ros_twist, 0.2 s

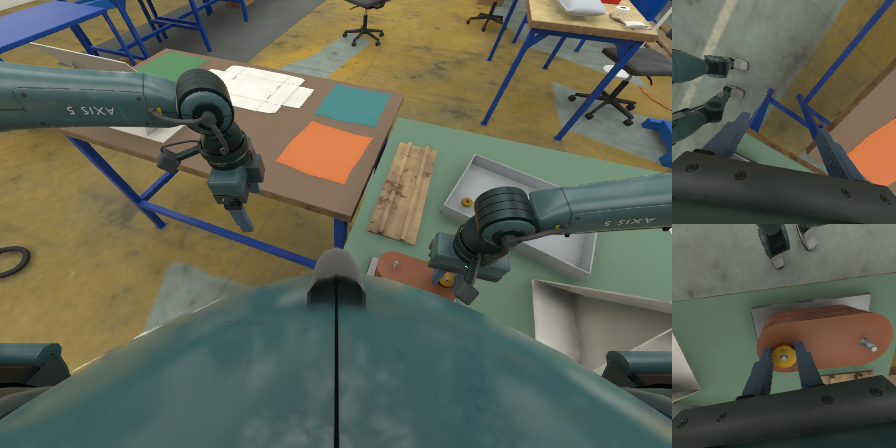R 299 -216 945, 0 0 -100, 25 97 0, 28. L 414 166 1034, 0 0 -100, 100 4 0, 86. Base. Head 0 55. Camera 101 0 1419, 57 0 -82, 0 -100 0

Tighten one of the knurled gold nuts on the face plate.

right_twist: {linear: {x: 0.003, y: 0.000, z: 0.000}, angular: {x: 0.00, y: 0.00, z: -1.16}}
right_gripper: {position: 0.000}
left_twist: {linear: {x: 0.000, y: 0.000, z: 0.000}, angular: {x: 0.00, y: 0.00, z: 0.00}}
left_gripper: {position: 0.086}
cmd_vel: {linear: {x: 0.000, y: 0.000}, angular: {z: 0.00}}
head: {pan: 0.00, tilt: 0.00}
